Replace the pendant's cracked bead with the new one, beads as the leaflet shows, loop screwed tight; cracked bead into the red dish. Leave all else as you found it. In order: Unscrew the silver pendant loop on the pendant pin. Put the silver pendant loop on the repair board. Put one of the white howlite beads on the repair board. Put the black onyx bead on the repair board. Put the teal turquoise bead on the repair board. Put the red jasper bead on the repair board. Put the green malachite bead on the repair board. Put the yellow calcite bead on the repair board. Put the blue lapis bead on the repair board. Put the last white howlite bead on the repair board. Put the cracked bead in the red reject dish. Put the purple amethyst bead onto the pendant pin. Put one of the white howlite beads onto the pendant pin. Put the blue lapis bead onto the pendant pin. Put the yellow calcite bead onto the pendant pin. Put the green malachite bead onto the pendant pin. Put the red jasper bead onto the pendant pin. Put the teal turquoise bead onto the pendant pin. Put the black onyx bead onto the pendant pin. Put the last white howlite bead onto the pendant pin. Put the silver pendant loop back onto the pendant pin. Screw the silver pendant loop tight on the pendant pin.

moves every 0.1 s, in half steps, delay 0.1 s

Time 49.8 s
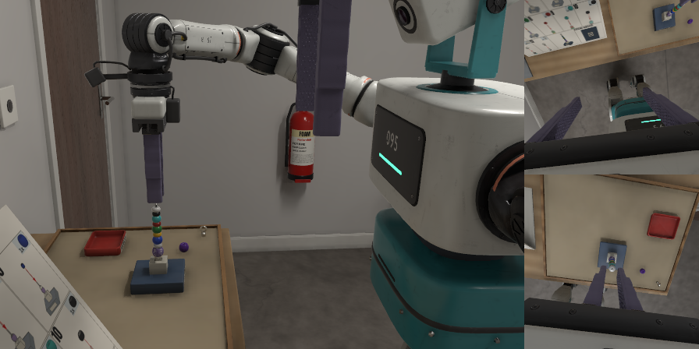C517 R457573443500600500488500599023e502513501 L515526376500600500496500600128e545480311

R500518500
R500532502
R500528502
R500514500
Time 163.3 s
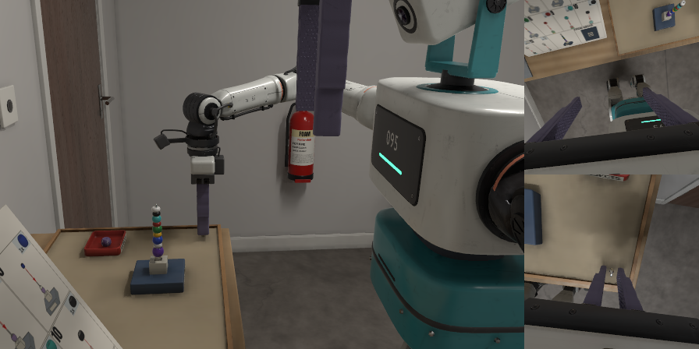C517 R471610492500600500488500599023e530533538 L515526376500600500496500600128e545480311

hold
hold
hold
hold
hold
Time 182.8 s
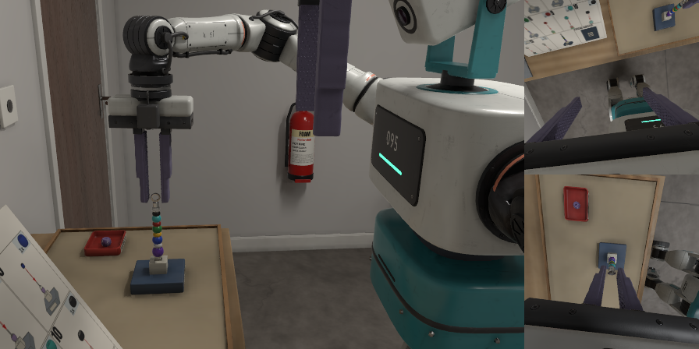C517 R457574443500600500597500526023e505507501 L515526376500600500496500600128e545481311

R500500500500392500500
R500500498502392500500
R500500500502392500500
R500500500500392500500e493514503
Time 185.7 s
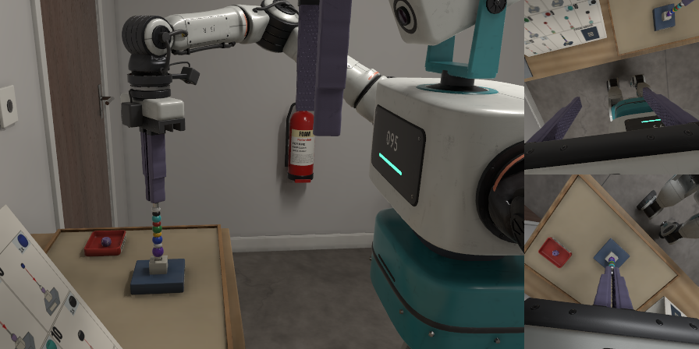C517 R457574443500600500548500412004e508500497 L515526376500600500496500600128e545481311

R500500500500572500500e509482490
R500500500500540500500
R500500500502518500500
R500500500500504500500
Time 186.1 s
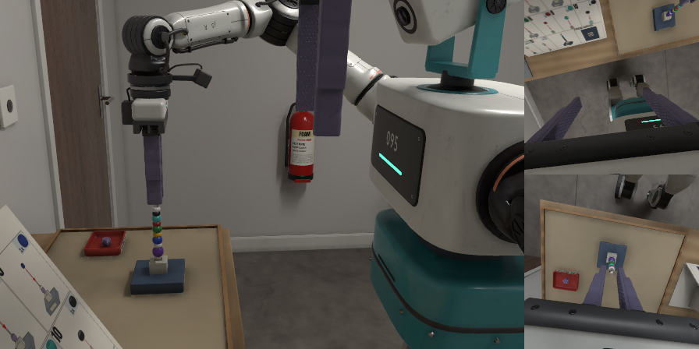C517 R457574443500600500512500401023e509498496 L515526376500600500496500600128e545481311

R500500502500488500500
R500500502500470500500
R500500500500438500500
R500500500500408500500
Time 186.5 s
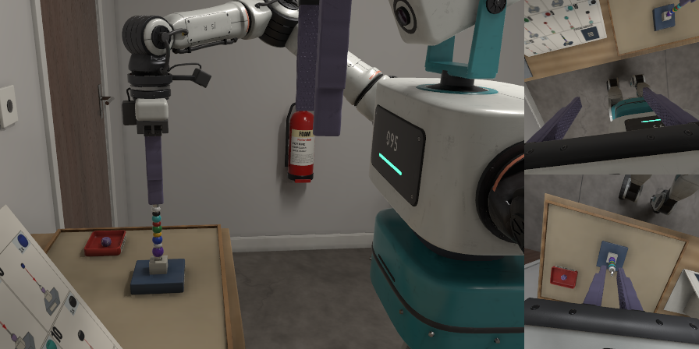C517 R457574443500600500537500407023e508499497 L515526376500600500496500600128e545481311

R500502500500394500500e491518510
R500502500500392500500
R500500500500392500500
R500500500500392500500
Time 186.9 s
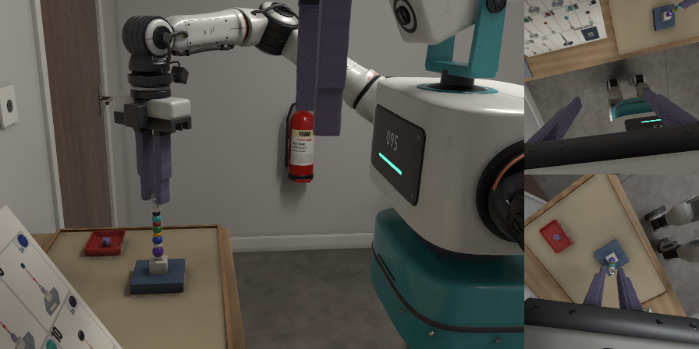C517 R457574443500600500593500464023e506504499 L515526376500600500496500600128e545480311

R500500500500392500500e493516505
R500500498500392500500
R500500500500392500500
R500500500500392500500
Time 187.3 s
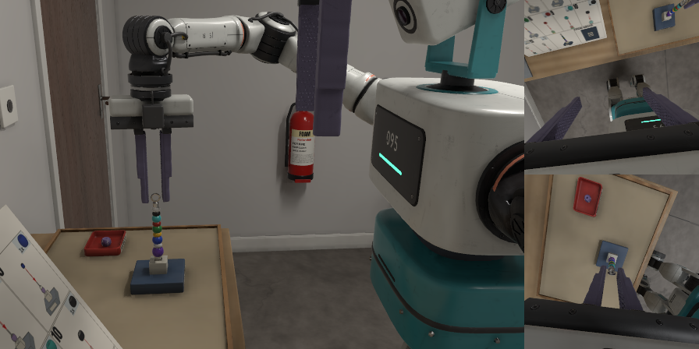C517 R457574443500600500589500546023e505508501 L515526376500600500496500600128e545481311

R500500500500392500500e495512503
R500500500500392500500
R500500500502392500500
R500500500502398500477
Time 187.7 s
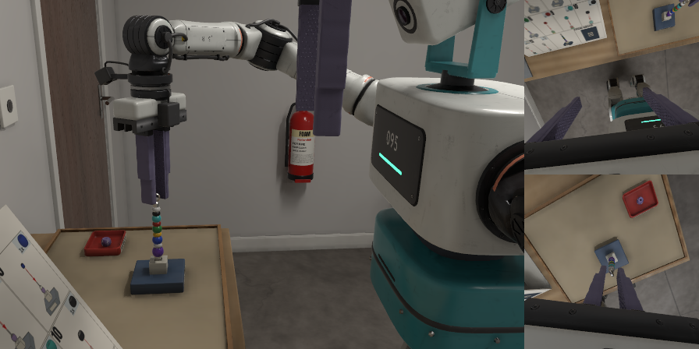C517 R457574443500600500526500597023e503512502 L515526376500600500496500600128e545480311

R500500500500428500500
R500500500500460500500
R500500500500482500500
R500500498500496500500
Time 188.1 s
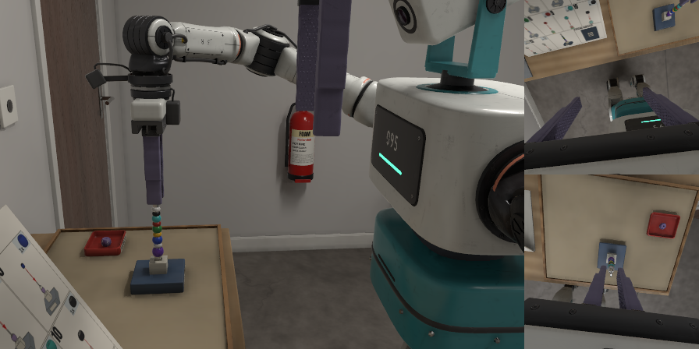C517 R457574443500600500488500599023e502514502 L515526376500600500496500600128e545480311

R500500500500512500500
R500500500500528500500e503490497
R500500500500562500500
R500500500500594500500
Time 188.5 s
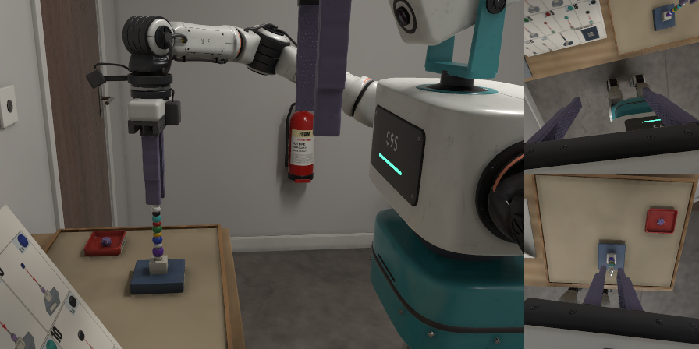C517 R457574443500600500514500599004e503512502 L515526376500600500496500600128e545481311

R500500500500606500500e507482497
R500500500500606500500
R500500500500608500500
R500500500500608500500e507482495
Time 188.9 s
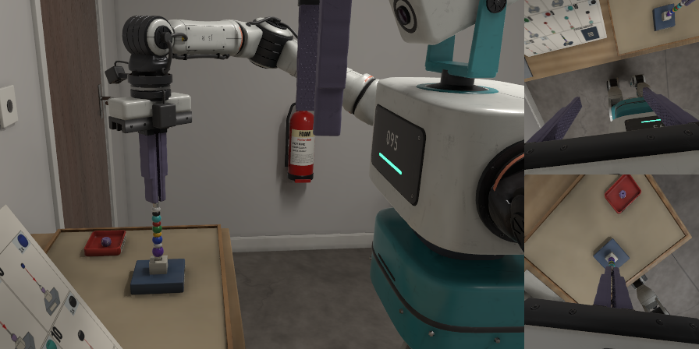C517 R457574443500600500582500557004e504509501 L515526376500600500496500600128e545480311

R500500500500608500500
R500500500500608500500
R500500500500608500500e510480494
R500500500500608500500
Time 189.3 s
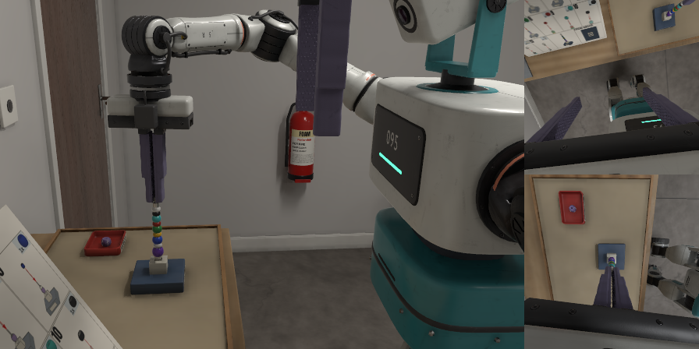C517 R457574443501600500597500477004e506505499 L515526376500600500496500600128e545480311

R500500500500608502500
R500500500500608502500e512476491
R498500500500608500500
R498500500500602500519
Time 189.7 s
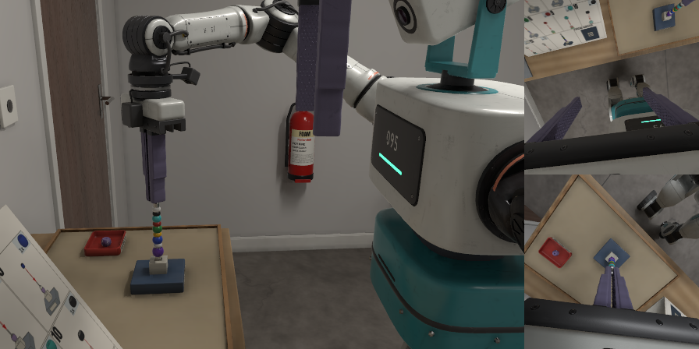C517 R457574443501600500548500412004e508500497 L515526376500600500496500600128e545481311

R500500500500574502500
R500500500500542502500
R500500502500518500500
hold
